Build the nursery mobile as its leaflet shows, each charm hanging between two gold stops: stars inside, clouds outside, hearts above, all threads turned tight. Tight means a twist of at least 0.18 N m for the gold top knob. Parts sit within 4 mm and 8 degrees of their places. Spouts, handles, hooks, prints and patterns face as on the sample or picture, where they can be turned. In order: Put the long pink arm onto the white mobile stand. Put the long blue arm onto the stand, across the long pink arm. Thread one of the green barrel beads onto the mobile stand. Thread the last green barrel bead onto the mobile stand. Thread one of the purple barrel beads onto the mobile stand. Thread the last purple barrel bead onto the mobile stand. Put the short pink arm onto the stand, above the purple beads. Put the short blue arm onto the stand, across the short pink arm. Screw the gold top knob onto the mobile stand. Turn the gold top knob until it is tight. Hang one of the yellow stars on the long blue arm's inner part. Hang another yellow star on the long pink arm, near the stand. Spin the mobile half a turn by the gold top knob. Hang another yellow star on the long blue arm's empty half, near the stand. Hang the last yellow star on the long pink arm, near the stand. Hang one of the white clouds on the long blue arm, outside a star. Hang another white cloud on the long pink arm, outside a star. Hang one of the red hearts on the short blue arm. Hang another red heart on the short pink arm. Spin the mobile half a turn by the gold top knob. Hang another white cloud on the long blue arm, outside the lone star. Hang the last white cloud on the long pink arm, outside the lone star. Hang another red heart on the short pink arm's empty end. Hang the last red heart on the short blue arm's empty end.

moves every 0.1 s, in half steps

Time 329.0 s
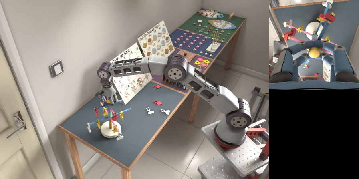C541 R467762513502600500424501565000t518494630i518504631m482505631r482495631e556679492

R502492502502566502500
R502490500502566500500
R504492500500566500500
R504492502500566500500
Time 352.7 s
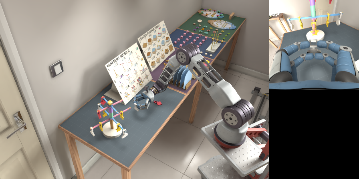C541 R508798545428532439438508578015t518483631i518514631m482508628r482491628e582695549

R474500480499502516500t501503499i500496498m500502501r500498501
R478500484
R489500491
hold
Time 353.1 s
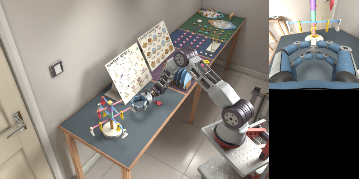C541 R504798542424524440438501579015t519483631i518514631m482510629r482490629e579697548

hold
hold
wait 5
R492500497500498504500
R483502491499496506500
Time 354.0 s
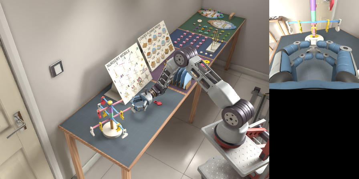C541 R503797542424523440438501578015t519483631i518514631m482510629r482490629e578697548

R473502484499496506500
R470500479
R474500480
R483502487
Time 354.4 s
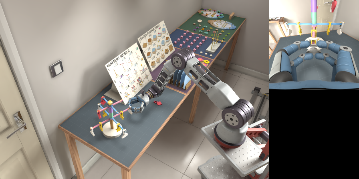C541 R498798538424521438436499577015t519483631i518514631m482510629r482490629e575700546

R491504493
R498506496
R502508500
R502508500
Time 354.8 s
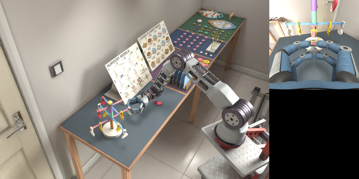C541 R497799537424521438437499577015t519483631i518514631m482510629r482490629e574701545

Ri501496499
hold
Ri501496498
Ri501496498
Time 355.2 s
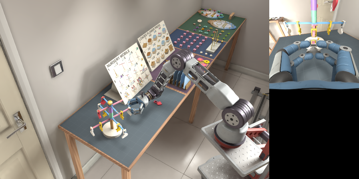C541 R497799537424521438437499577015t519483631i518514631m482510629r482490629e574701545

Ri501496498
Ri501496498
Ri502496498
Ri502496498
Ri502496498
Rt500502498i501497498
Rt500501499i501499499
Rt500499500i500501500
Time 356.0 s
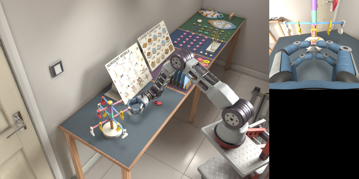C541 R497799537424521438437499577015t519483631i518514631m482510629r482490629e574701545

Rm500501500r500499500
Rt500498500i500501500m500502500r500498500
Rt500497500i500504500m500507501r500494501
Rt500494500i500507500m500510501r500490501
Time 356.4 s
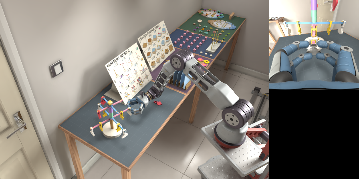C541 R497799537424521438437499577020t519480631i518517631m482514630r482486629e574701545

Rt500496500i500507500m500510501r500490501
hold
hold
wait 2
R500500502
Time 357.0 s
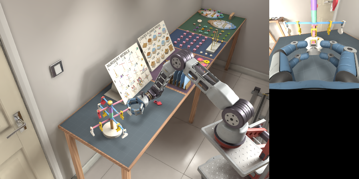C541 R497799537424521438437499577029t519477631i518523631m482522630r482478630e574701545

R515496515
R535494531500498498500
R556496561499494484500
R566504586499490468500
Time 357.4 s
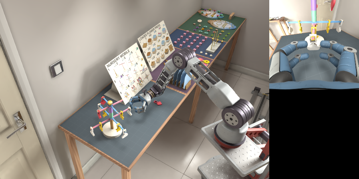C541 R503799543426523437435502576029t519477631i518523631m482522630r482478630e578700549

R570514608501488448500
R565526617506488433500
R561532625513492423500
R559530625519498418500
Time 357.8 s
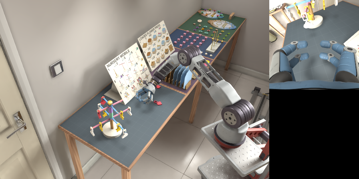C541 R517804566448553433436527572029t519477631i518523631m482522630r482478630e586700555

R560522627525508417500
R555516626531516421500
R556512628536522429500
R555512626540526432500
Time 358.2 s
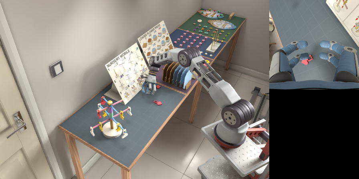C541 R530809592480584450462541583029t519477631i518523631m482522630r482478630e587704557

R557514625545528438500
R555518620549530441500
R552520608548530450500
R544518592544526458500
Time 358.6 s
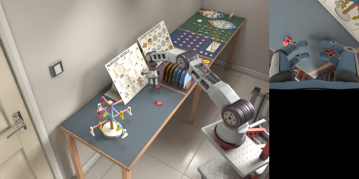C541 R541812615507597476491524597029t519477631i518523631m482522630r482478630e585712559

R532514571537520469500
R521510550528514479500
R510504527517508488500
R505502510
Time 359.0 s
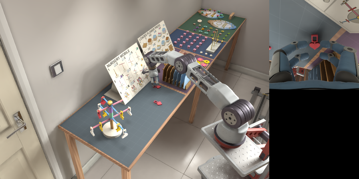C541 R548814629524597497507502600029t519477631i518523631m482522630r482478630e583717559

hold
hold
hold
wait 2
R504518500
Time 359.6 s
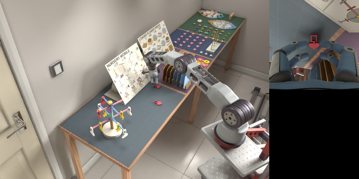C541 R548814630525597498507500600029t519477631i518523631m482522630r482478630e583717559

R508536499
R510548499498498500500
R510540499
R506526499
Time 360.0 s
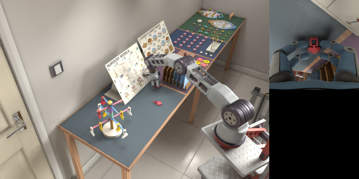C541 R550822629525597497506501600029t519477631i518523631m482522630r482478630e583721560

R502508500
hold
hold
Rt499505500i500496499m500497500r500503500
Rt499507500i500494499m500495500r500506500
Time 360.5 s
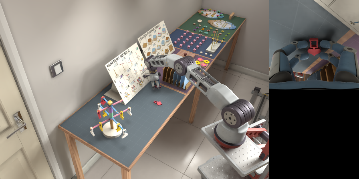C541 R550823629525597497506501600028t519478631i518522631m482522630r482478630e583722560

Rt500506500r500504501
Ri500495500m500495500r500505500
Rt500502500i500495500m500495500r500505500
Rt500498500i500499500m500499500r500501500
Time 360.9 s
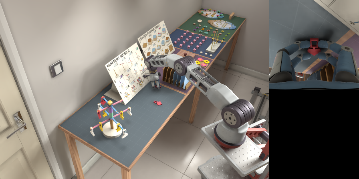C541 R550823629525597497506501600017t519484631i518517631m482516630r482484630e583722560

Rt500500498i500497498m500498498r500502498
Rt500501498i500496497m500497498r500503498
R496490498t500504498i500495498m500495498r500505498
R490468497498500502500
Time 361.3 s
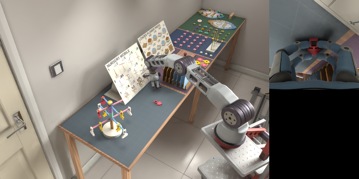C541 R550823629525597497506501600016t518483630i518515629m482513629r482487629e583721560

R476450476491494509500
R461446441476486520500t500504499i500494498m500498500r500502500
R446448410462478529500
R438452395457474538500
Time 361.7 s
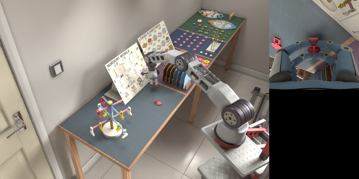C541 R543813619514598485497516599015t518484631i518515630m482510628r482490628e583711557

R436454387458472542500
R437456383460474546500
R437458383462474548500
R439456383464476549500
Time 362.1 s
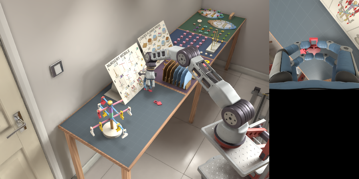C541 R531804598493592462475535590015t518484631i518515631m482509628r482491628e584700553

R439454383468480551500
R442448385471484555500
R442444387473488559500
R442440389477490560500
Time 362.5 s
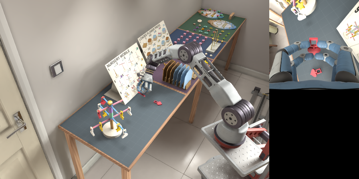C541 R517793571466573440447538576015t518484631i518515631m482509628r482491628e585690548

R442436391482496564500
R442434391484502566500
R445438397488508563500
R449446402493512561500
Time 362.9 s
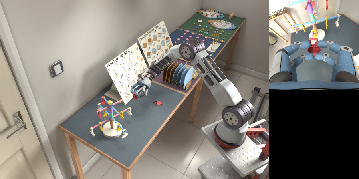C541 R505779549440545434435519573015t518484631i518515631m482509628r482491628e584681541

R454456416496514551500
R458468429499514538500
R461480445500512524500
R467492463499506512500
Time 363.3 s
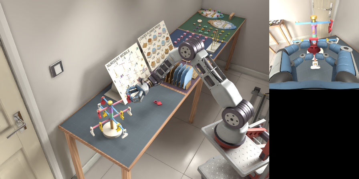C541 R495771535424526440439502579015t518484631i518515631m482509628r482491628e581676534

R476498478
hold
hold
hold
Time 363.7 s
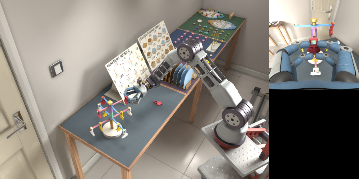C541 R492771532423524441439501579015t518484631i518515631m482509628r482491628e579677533

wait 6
R490500495502500500500
R479500490
R470502483
R470502481
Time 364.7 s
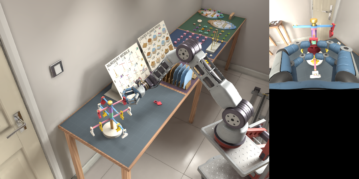C541 R489771530423525441439501579015t518484631i518515631m482509628r482491628e577677531

R474500482
R483500487
R491504495
R496508498
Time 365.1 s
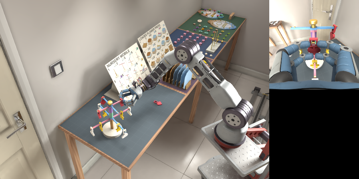C541 R485771527423525441439501579015t518484631i518515631m482509628r482491628e575678529

R498508500
R500506500
R500504500
hold
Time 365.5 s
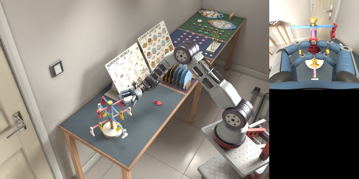C541 R485773527423525441439501579015t518484631i518515631m482509628r482491628e575679530

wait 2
Rt500502499i500497498
Rt500500499i500499500
Rt500499500i500501500m500501500r500499500
Rt500499500
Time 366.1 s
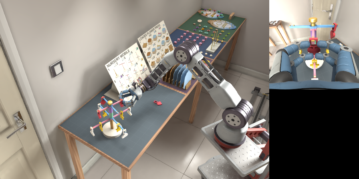C541 R485773527423525441439501579015t518483630i518515631m482509628r482491628e575679530

Rt500498500i500502500m500502500r500498500
Rt500496500i500505500m500508501r500492501
Rt500494500i500507500m500511502r500489502
Rt500496500m500510502r500490502
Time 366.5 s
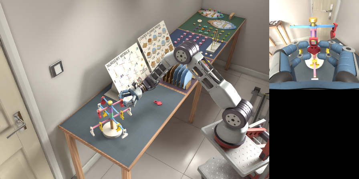C541 R485773527423525441439501579026t518478631i518521631m482518630r482482630e575679530

Ri500503500
hold
hold
Rm500501500r500499500
R511498507
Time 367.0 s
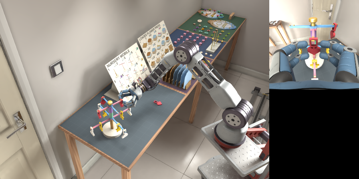C541 R485773527423525441439501579029t518477631i518522631m482522630r482478630e575679530

R528494520
R546500540499500488500
R556518561497502468500
R555540577497508448500
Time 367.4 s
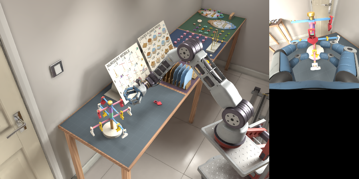C541 R494775537427534441441510580029t518477631i518522631m482522630r482478631e580677533

R548560586498514432500
R548568584499520422500
R557572579501524418500
R569570572503528419500
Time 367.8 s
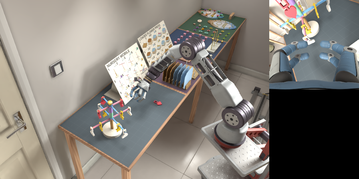C541 R506790553447568450465536586029t518477631i518522631m482522630r482478631e583677537

R577568571507530421500
R583562573511536423500
R585558577516540426500
R589554574520544430500
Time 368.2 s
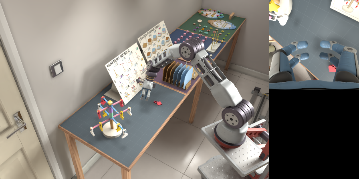C541 R523803569478591466508537593029t518477631i518522631m482522630r482478631e583679539

R593550570524544432500
R589546556525544438500
R582542541521540444500
R569534526518532456500
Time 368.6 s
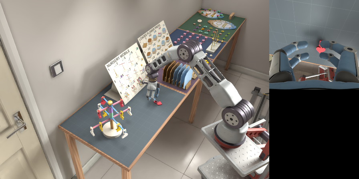C541 R540811580507598481542515590029t518477631i518522631m482522630r482478630e581683541

R552526515515522467500
R533514507510514479500
R514508503
hold
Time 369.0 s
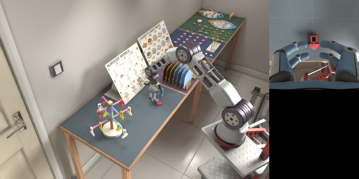C541 R548814583521597487553500585029t518477631i518522631m482522630r482478630e580686542

hold
hold
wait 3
R504516496
R509534493
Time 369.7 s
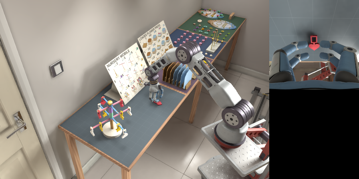C541 R548815582521597487553500585029t518477631i518522631m482522630r482478630e580686542

R511544493
R510538495
R506524495
hold
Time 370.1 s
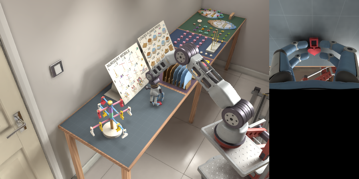C541 R550823581521597487553500585029t518477631i518522631m482522630r482478630e578690543

hold
Rt500502500i500498500m500498500r500502500
Rt500505500i500495500m500495500r500505500
Rt500505500i500495500
Rt500504500i500495500m500495500r500505500
